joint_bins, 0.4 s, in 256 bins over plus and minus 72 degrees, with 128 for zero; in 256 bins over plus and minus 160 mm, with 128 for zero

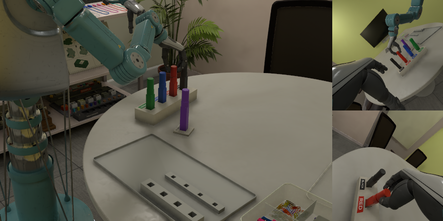R joints 39 24 -41 101 7 -92 60, 541 -196 162, 2 0 -100, 93 -37 2, 22, tips 14 29 125, 22 66 125, 4 66 125. L joints 68 23 -52 56 101 -69 -65, 592 103 234, 4 -26 -97, -17 95 -26, 96, tips 15 12 123, 21 -106 124, 4 -106 125. Torso joints 353. Base. Camera -444 -1375 747, 56 69 -45, 78 -62 2

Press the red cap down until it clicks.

136 127 132 119 134 128 121 93 128 123 128 128 133 128 128 133 128 128 128 128 128 128 128 128 255 128 128 128 128 128 128 128 128 128 128 128 128 128
